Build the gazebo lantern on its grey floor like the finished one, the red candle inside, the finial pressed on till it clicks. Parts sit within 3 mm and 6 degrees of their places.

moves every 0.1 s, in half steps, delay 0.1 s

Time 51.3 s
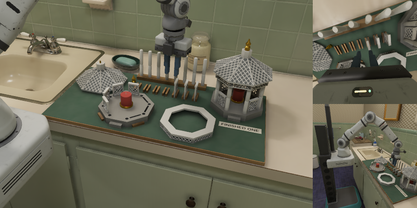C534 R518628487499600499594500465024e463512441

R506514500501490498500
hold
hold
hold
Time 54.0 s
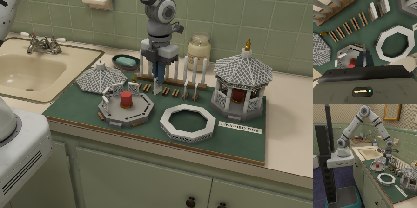C534 R500624463500600500573500432008e450494426

R432514420498544499500
R445522436499536502500
R463526456499524502500
R483522476500512500500
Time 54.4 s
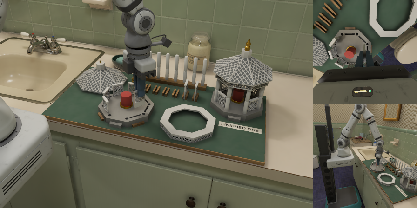C534 R488628448500600500551500414008e447490420

R495516492500504500500
hold
hold
hold
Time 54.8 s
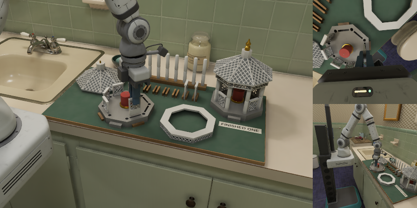C534 R486630446500600500548500412008e448491421

hold
R500500500
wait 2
R501504498
R501510498
R501514498
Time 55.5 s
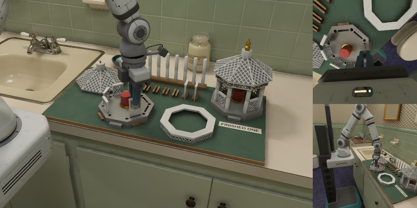C534 R486631446500600500548500412008e448491421

R500514500
R500516500
R500516500
R500518500
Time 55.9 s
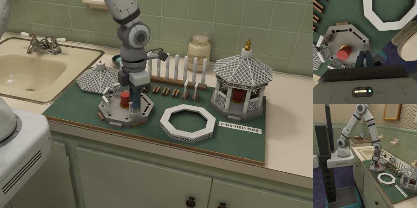C534 R487635446500600500548500412008e451493422

R500518500
R500512500
hold
hold
R500504500500500500516
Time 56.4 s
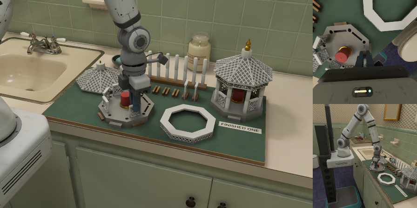C534 R486637446500600500548500412008e452494423

hold
hold
hold
hold
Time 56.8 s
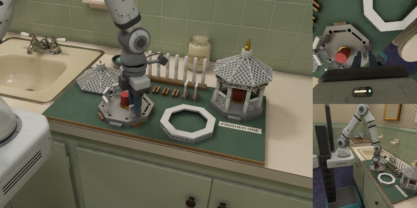C534 R487637446500600500548500412024e453495424

hold
R500488500
R500468500
R508456507500496500500
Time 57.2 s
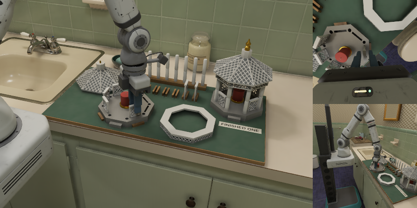C534 R487636446500600500548500412024e452494423

R521458519500488500500
R543468538500478500500
R562474556500466500500
R575480567500460500500
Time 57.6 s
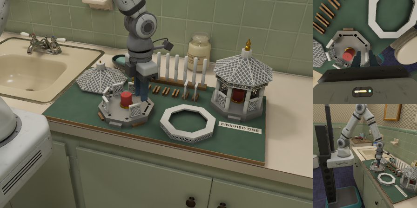C534 R494627453500600500561500421024e450493423

R581486574500456500500
R581494574500456500500
R581498574500456500500
R581502574500456500500
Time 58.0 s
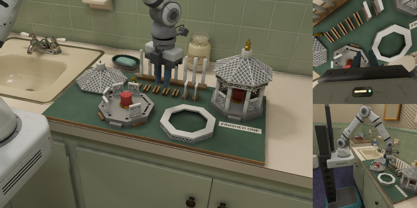C534 R511625469499600499582500443024e458501430

R582506572501456498500
R574514565501460498500
R559520553501468498500
R538522536500480500500
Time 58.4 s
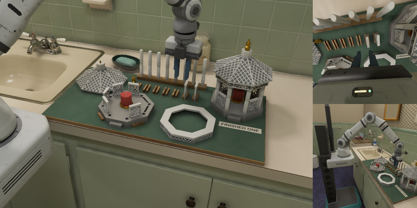C534 R526628482500600499595500469024e466514438

R517520517502490501500
R505512504
R501504498501500498500
hold
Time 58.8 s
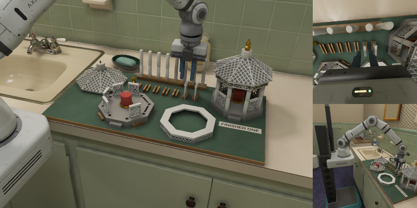C534 R528631484499600500596501473024e469517439

hold
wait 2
R500516500500502500500
R500532500500504500500
R500538500
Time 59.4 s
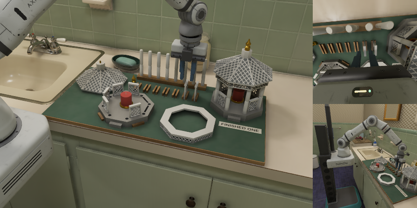C534 R528633484500600499596500472024e469519440

R500530500500500500483
R498518499
hold
R500502500
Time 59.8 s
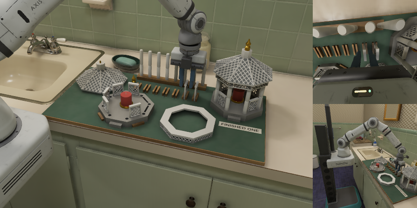C534 R528638484500600499596500472016e471521441

hold
hold
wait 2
R500486500
R499468497
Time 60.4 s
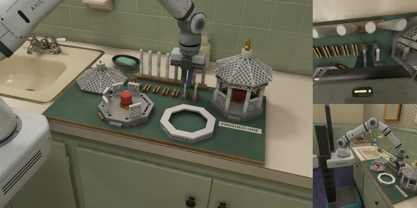C534 R528638484499600499596500472008e470521441

R490452492
R477446481
R452450462
R430462443
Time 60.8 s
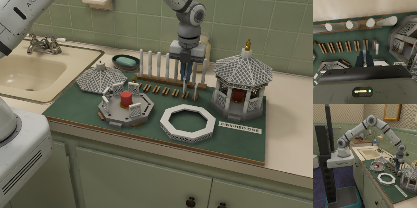C534 R525629482500600499596500472008e465511437

R415476431
R412488428
R410500427
R413510430
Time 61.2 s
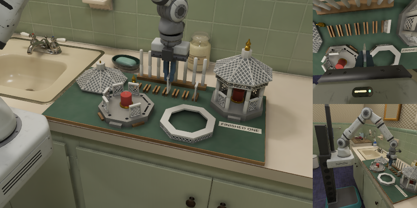C534 R508624468500600500596500472008e454498428

R430522443
R451528460
R476526480
R492516493
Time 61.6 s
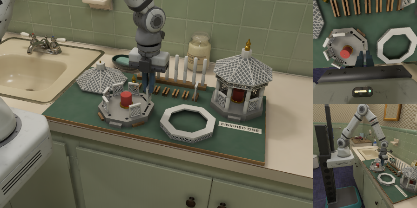C534 R495629457500600500596500472008e451495426

hold
R500502500
hold
hold
hold
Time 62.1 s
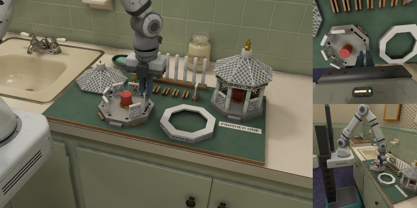C534 R494630457500600499596500472008e452495426

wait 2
R501506498
R503512499
R501514498
R501512498
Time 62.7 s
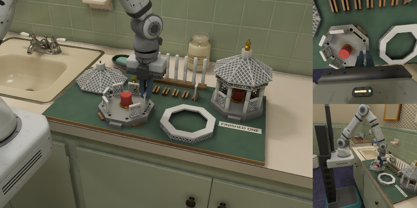C534 R495632456499600499596500472008e453496427

R501514498
R500518500
R500520500
R500518500
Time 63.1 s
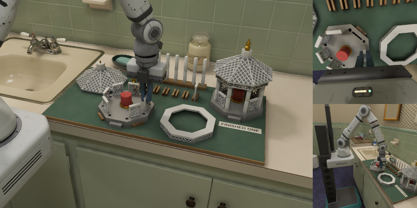C534 R495636456499600499596500472008e455498428

R500510500
hold
hold
R500504500500502500516
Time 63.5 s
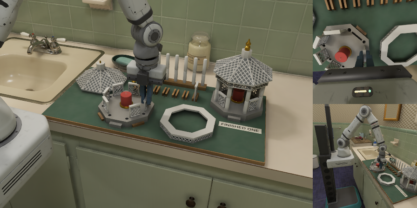C534 R495637456500600499596500472008e455499428

hold
R500504500500500500500
hold
hold
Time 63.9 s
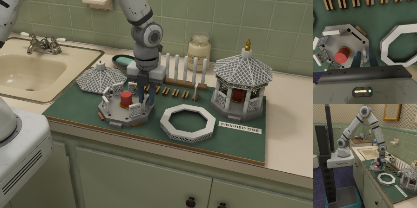C534 R495637456500600499596500471024e456499428

hold
R500488500
R500468500
R505450504
R515444510
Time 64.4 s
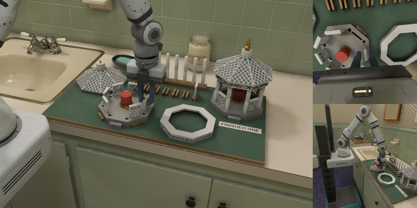C534 R495633456500600499596500471024e453496426

R536450523501500498500
R559460536
R576472547499500497500
R583484551499498497500
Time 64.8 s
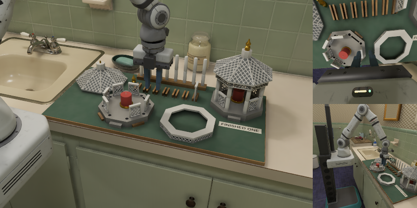C534 R504623462501600500596499471024e453496427

R587496553500498496500
R588504551500500496500
R585514552500500496500
R585520552500498496500
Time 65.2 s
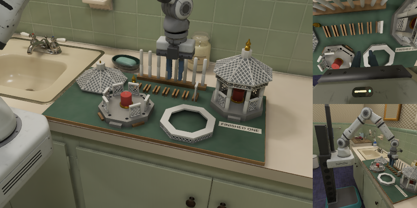C534 R519623471503600499596497472024e460503431

R573526545500498496500
R556530532
R533528519
R514522508
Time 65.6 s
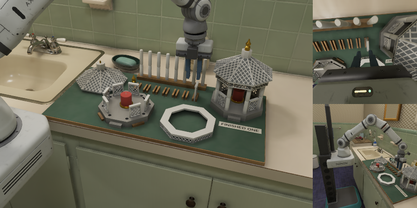C534 R535629481505600498596495473024e470518438

R504512501
R500504500
hold
hold
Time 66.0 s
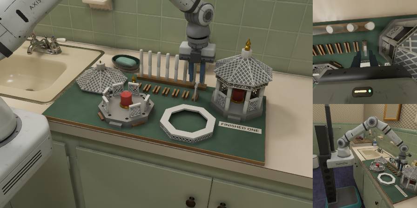C534 R536631482505600498596495473024e471519439

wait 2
R499508502498502499500
R499518502
R501522503500502500500
R500520500500500500483
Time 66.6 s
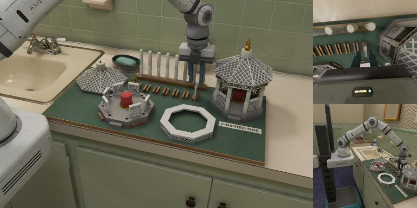C534 R536633482506600497596494472024e471520439

R501512498500500500500
R498506499
hold
R500500500
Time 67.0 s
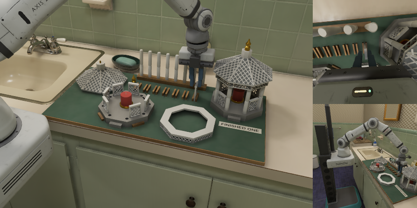C534 R536636482505600498596494472008e472522440

hold
hold
hold
hold
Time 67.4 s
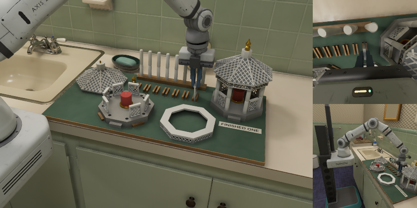C534 R536636482505600498596494472008e472522440

hold
hold
hold
hold
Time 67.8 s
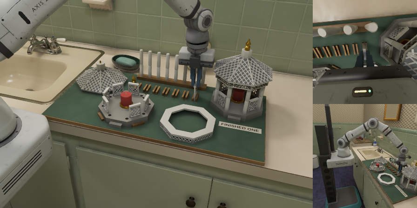C534 R536636482505600498596494472008e472522440

R500498500
R500484500
R498468499
R487452495500494500500
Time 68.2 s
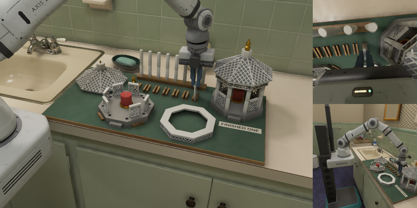C534 R536635482505600498596494472008e472521440

R471448491500486500500
R442450484501470503500
R411462474500454504500
R394476468498444506500
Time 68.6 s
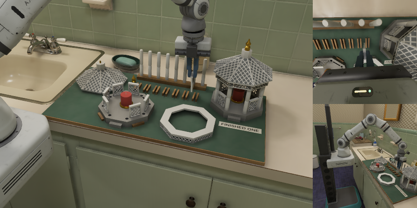C534 R528624480505600499599495487008e463508435

R389488466498440506500
R388500468500440506500
R393510467500444504500
R412522473499454504500
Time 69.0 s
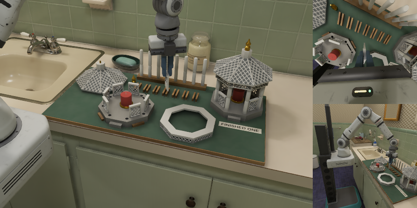C534 R505622473502600500596499529008e451497431

R439528481499466504500
R469526492499482502500
R488516498
R496508499
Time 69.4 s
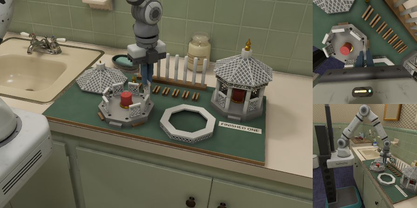C534 R494627469500600500588500548008e449496431

hold
R502500501
hold
hold
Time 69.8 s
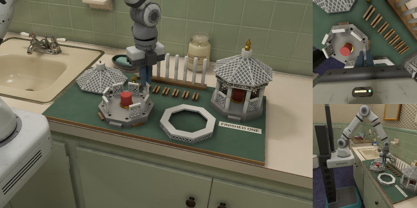C534 R494628469500600500588500548008e450496431

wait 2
R498504499
R497510501
R497514501
R498514499
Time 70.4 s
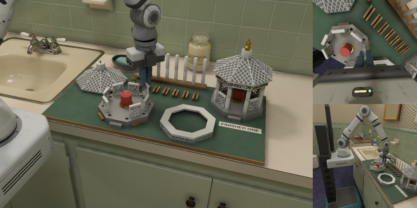C534 R494629470500600500588500548008e450497432

R498516499
R500518500
R500518500
R500516500
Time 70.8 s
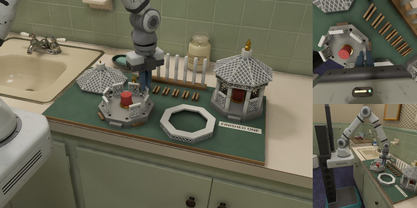C534 R493633470500600499588500548008e452499434

R500510500
R500504500
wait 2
R500502500500500500517
hold
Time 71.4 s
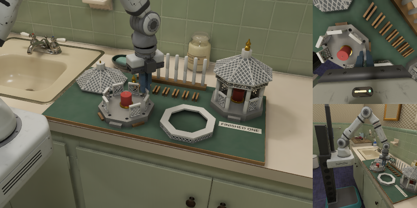C534 R493634469500600500588500548008e452500434

hold
hold
hold
hold
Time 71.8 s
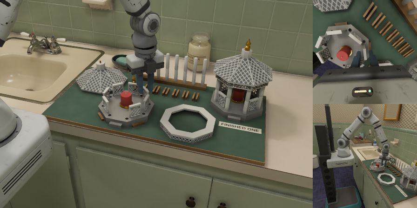C534 R493635470500600500588500548025e453500434

R500494500
R500484500
R498466510500506500500
R497446531500514500500
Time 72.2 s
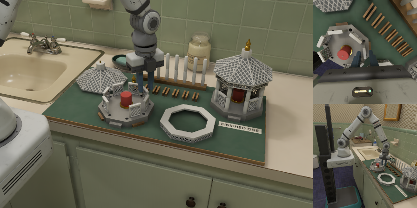C534 R493631470500600499589500546025e451498433

R495436558500526500500
R490440582499540502500
R490448599501548503500
R489456607502552501500
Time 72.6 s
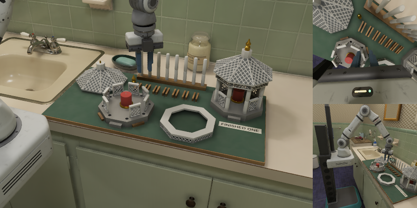C534 R492619486500600499597500522025e445497436

R488462609500554500500
R487470611500554500500
R490484605500550500500
R490500586502542501500
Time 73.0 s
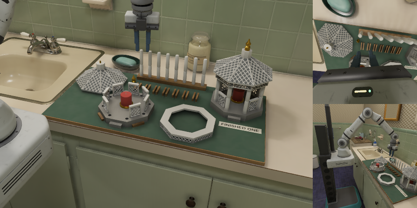C534 R489613508500600499599500485025e443502446

R493510557502528501500
R496514526502514501500
R500512506
hold
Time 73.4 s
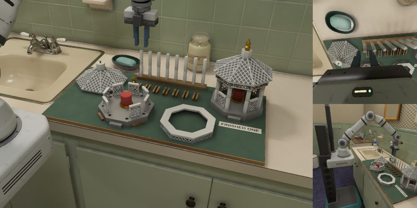C534 R488615516500600500596500472025e444506451

R501502498
hold
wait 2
R501516498
R499534497
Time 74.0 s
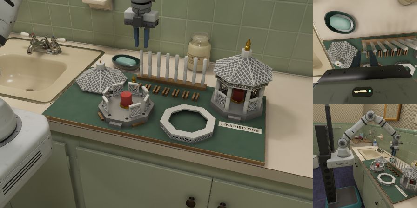C534 R488616516500600500596500472025e444507451

R499542497
R498538499500500500476
R498524499
R500510500
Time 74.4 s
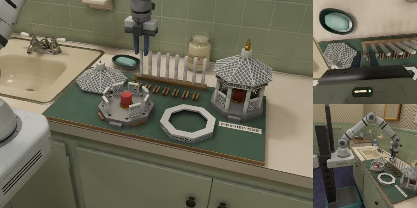C534 R488624516500600500596500472021e446510454

hold
R500500500
hold
hold
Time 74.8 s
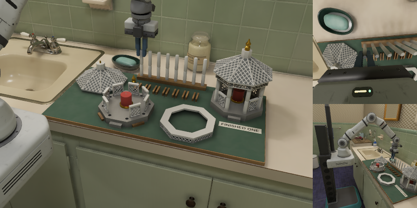C534 R488624516500600500596500472012e446510454

hold
hold
hold
hold
hold
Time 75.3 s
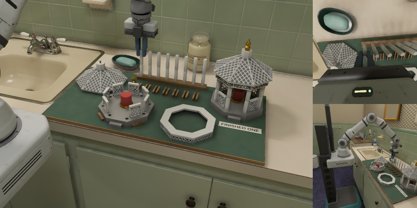C534 R488624516500600500596500472012e446510454

R500478500
R499458497
R495446485
R491450469
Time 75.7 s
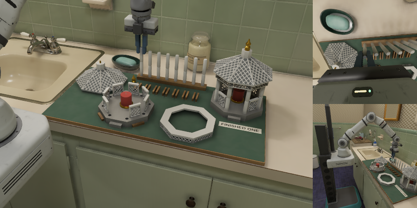C534 R488619515500600500596500472012e444506451

R483452444
R474456422
R469462407
R469470402
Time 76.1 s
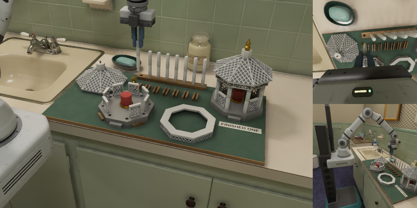C534 R484609503500600501596500472012e438495439

R469476402
R467478402
R468480400
R468482400
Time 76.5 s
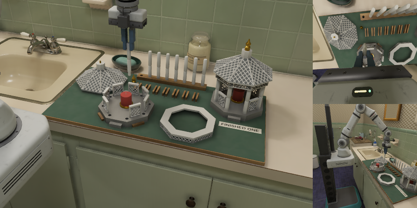C534 R477604482500600501596500472012e431485425

R468486400
R467488402
R467494402
R469500407
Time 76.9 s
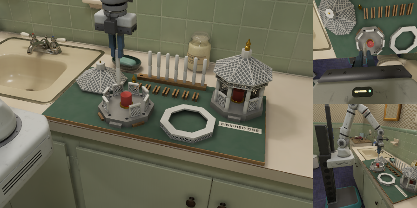C534 R471602461500600501596500472012e422479411

R477508427
R484514451
R492516476
R499512491498500499500
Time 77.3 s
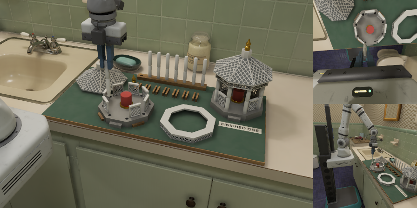C534 R466604448500600500596501472012e418477405

R501506498
hold
hold
R500500500
hold
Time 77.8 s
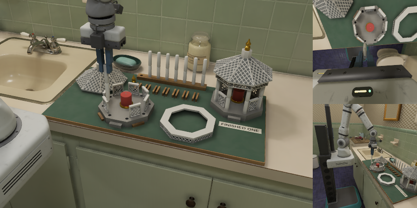C534 R466605447500600500596500472012e419478406

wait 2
R501504498
R501512498
R501528498
R500544500
